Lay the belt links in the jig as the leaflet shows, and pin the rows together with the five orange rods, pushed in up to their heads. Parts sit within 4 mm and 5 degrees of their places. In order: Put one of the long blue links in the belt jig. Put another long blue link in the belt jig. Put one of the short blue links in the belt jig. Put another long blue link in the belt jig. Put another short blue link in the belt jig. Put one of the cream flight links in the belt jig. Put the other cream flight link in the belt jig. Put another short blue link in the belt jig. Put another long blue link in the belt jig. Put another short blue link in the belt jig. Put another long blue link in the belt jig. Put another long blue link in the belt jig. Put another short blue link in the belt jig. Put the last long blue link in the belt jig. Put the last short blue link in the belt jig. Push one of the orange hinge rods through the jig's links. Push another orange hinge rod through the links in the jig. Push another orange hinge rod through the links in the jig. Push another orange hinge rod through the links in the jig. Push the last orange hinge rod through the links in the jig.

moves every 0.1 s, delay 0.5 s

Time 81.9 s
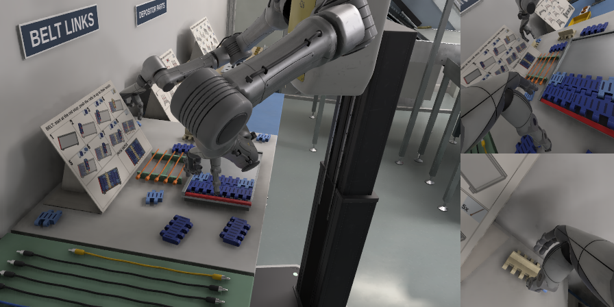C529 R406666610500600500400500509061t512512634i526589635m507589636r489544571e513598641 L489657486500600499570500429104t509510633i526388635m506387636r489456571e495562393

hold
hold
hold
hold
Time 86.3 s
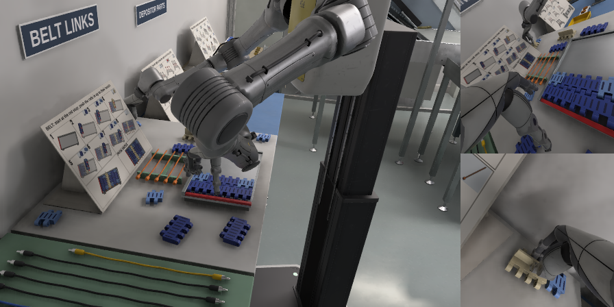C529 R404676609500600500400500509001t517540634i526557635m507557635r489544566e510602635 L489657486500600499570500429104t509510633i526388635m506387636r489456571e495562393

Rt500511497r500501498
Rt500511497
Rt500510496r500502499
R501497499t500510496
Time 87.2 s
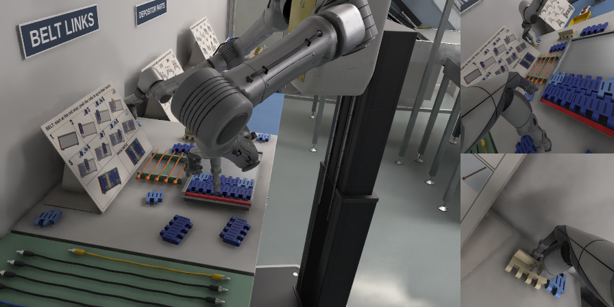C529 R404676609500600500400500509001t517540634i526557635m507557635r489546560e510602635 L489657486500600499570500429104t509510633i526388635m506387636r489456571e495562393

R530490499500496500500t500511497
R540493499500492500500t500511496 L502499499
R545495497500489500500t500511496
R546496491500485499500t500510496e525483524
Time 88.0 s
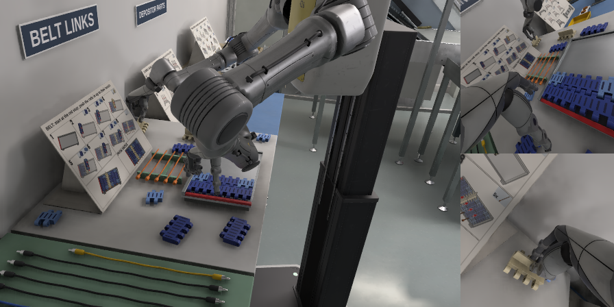C529 R417667608500600501400500501001t517540634i526557635m507557635r489547560e520598645 L489657486500600499570500429104t509510633i526388635m506387636r489456571e496562393

R551494454499471499500t500511497
R550494451499471499500t500511497
R548494450499471499500t500510496i499495498
R547494449500471499500t500510496
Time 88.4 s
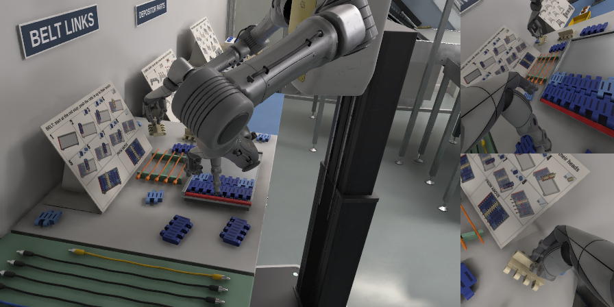C529 R436665600500600502404500472001t517540634i526556635m507557635r489547560e530591654 L489657486500600499570500429104t509510633i526388635m506387636r489456571e496562393

R546493448500471499500t500510496
R547493448499470499500t500511497
R547493448499471499500t500511497
R545494450499474499500t500511497
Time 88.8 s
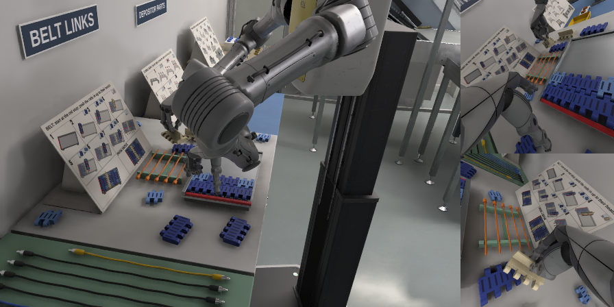C529 R457663581499600501423500436001t517540634i526557635m507557635r489547560e533585659 L489657486500600499570500429104t509510633i526388635m506387636r489456571e496562393

R543494452499479499500t500511497e474514479
R537496459500486499500t500510496e482519479
R529499468500492499500t500510496
R519504479t500510496
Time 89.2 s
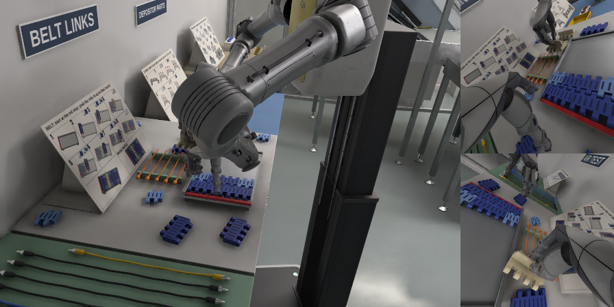C529 R476660560499600501456500410001t517540634i526556635m507557635r489547560e526584657 L489657486500600499570500429104t509510633i526388635m506387636r489456571e495562393

R511509488t500510497
R505512493t500511497
R501512495t500511497
R500507497t500511497
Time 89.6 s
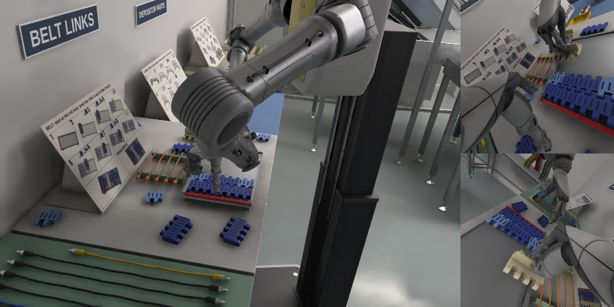C529 R493659540499600501481501402001t517540634i526557635m507557635r489547560e518593648 L489657486500600499570500429104t509510633i526388635m506387636r489456571e496562393

Rt500510496
Rt500510496
Rt500510496
Rt500511497i498496499
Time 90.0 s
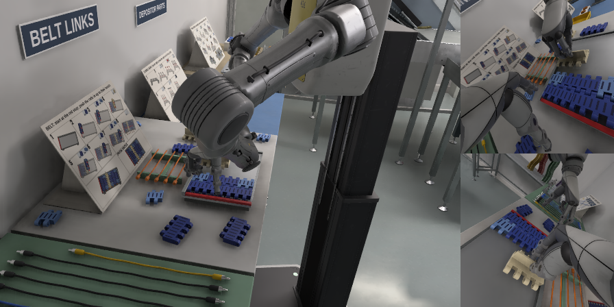C529 R495663536500600501481501402001t517540634i526556635m507557635r489547560e519598645 L489657486500600499570500429104t509510633i526388635m506387636r489456571e496562393

Rt500511497
Rt500510497
Rt500510497i499494498
Rt499510497
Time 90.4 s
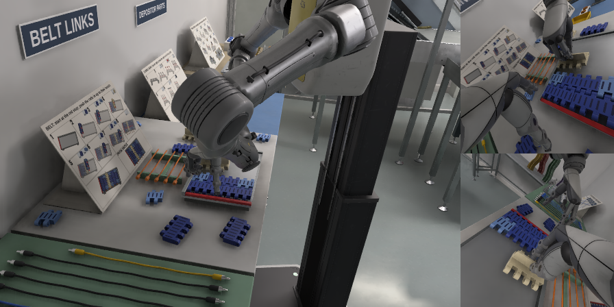C529 R495664536500600501482501402001t517540634i526556635m507557635r489547560e519599644 L489657486500600499570500429104t509510633i526388635m506387636r489456571e496562393

R501499499497500503500t499510497
R501500497494501506500t499510496i499495498
R501503496495501505500t499510496
R500505497t499510496
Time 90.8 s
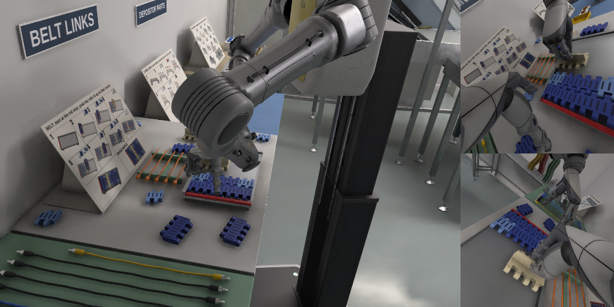C529 R495664536500600501481500402001t517540634i525557636m507557635r489547560e519599644 L489657486500600499570500429104t509510633i526388635m506387636r489456571e496562393

R499505497t499510497
R499503497t499510497
R499501495t499510497
R500499493t499511496
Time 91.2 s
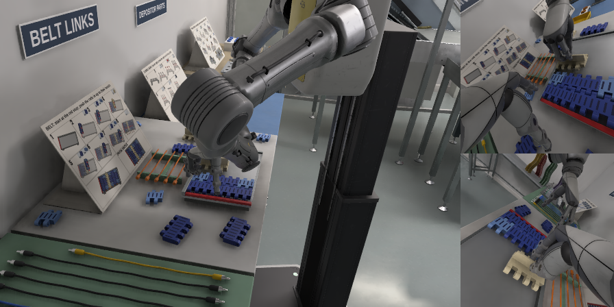C529 R495664535495600495481495402001t517540634i526557636m507557635r489547560e522600645 L489657486500600499570500429104t509510633i526388635m506387636r489456571e496562393

R500499491t499511496
R499500491t499511496
R499500492t499510497m499495497
R500500494t499510497
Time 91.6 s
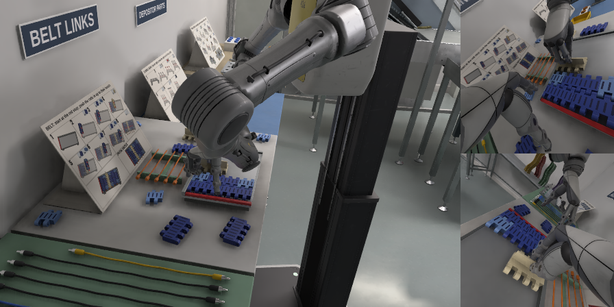C529 R494666533494600495481494402001t517540634i526556635m507557635r489547560e524602643 L489657486500600499570500429104t509510633i526388635m506387636r489456571e496562393

R501501497t499510497
R501501499t499511497
Rt499511497
Rt499511497
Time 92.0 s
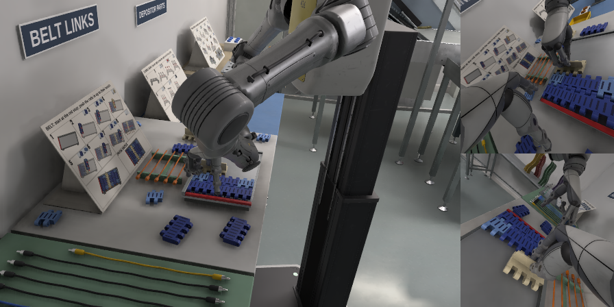C529 R493667530494600495481494402001t517540634i526556635m507557635r489547560e522604641 L489657486500600499570500429104t509510633i526388635m506387636r489456571e496562393

Rt499511496
Rt499511496
Rt499508498i499497499m500497499
Rt500503500i500499500m500499500
Rt500499500i500501500m500501500
hold
Rt500499500i500501500m500501500
Rt500499500i500501500m500501500
Rt500497500i500503500m500503500
Rt499494500i500509500m500509500r500499503
Rt499491500i500513500m500512500r500497507
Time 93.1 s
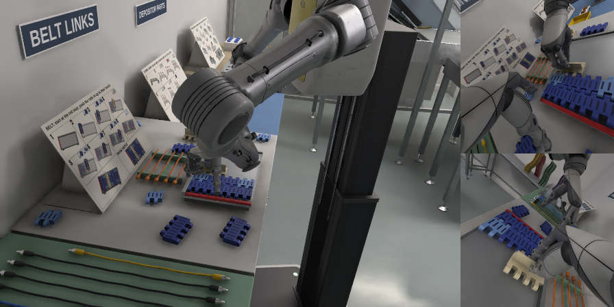C529 R493667529494600495481494402002t517539634i526557636m507557635r489547560e522605639 L489657486500600499570500429104t509510633i526388635m506387636r489456571e496562393

Rt499491500i500512500m500512500r500497507
Rt499495500r500498507
Rr500499505
Rt500501500
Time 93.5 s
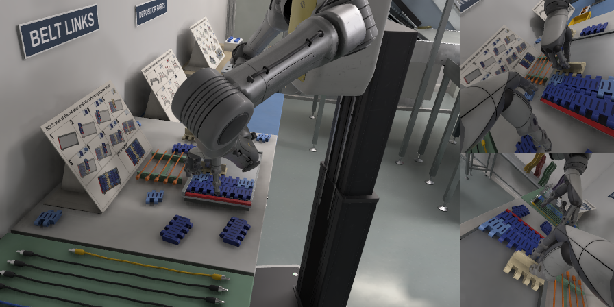C529 R493667529494600495481494402007t516536634i526559635m507560635r489547560e522605639 L489657486500600499570500429104t509510633i526388635m506387636r489456571e496562393

Rt500501500
R501498500
R501492500
R500486501
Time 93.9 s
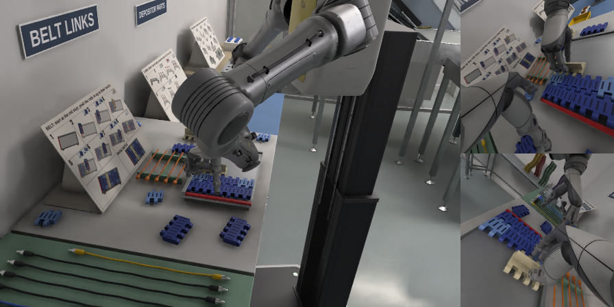C529 R493667529494600495481494402029t515527634i526572635m507573635r489544569e522605639 L489657486500600499570500429104t509510633i526388635m506387636r489456571e496562393

R497484506
R493487514500501500500
R486493524500503500500
R479499534500507499500
R475502541499516498500
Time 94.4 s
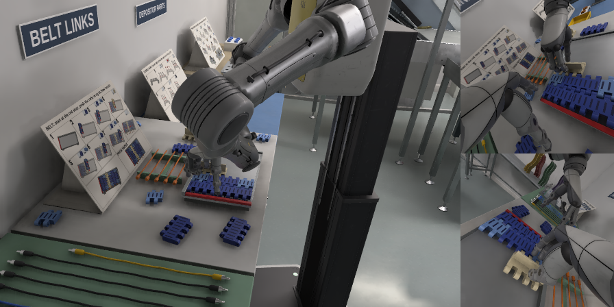C529 R493665529494600495481494402029t515528634i526573636m507573635r489543571e521604640 L489657486500600499570500429104t509510633i526388635m506387636r489456571e496562393

R474503543499524497500
R477503540499528497500
R480502534499530498500
R481502531499530498500
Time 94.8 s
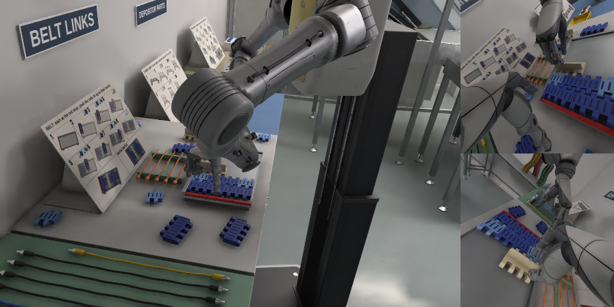C529 R490661534494600495479494402029t515528634i526573636m507573635r489543571e521599644 L489657486500600499570500429104t509510633i526388635m506387636r489456571e496562393

R481502530499530498500
R481502530498530499500
R482503530498531499500
R483503531498531499500
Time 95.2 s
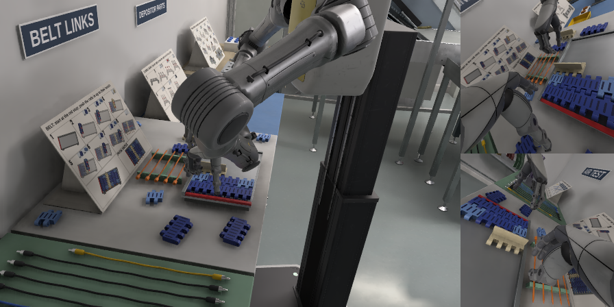C529 R479662551497600494451494413029t515528634i526573636m507573635r489543571e531594652 L489657486500600499570500429104t509510633i526388635m506387636r489456571e496562393

R482502531498531499500
R482502531498531500500
R482502530498531500500e516521479
R483503530498530500500e511521478
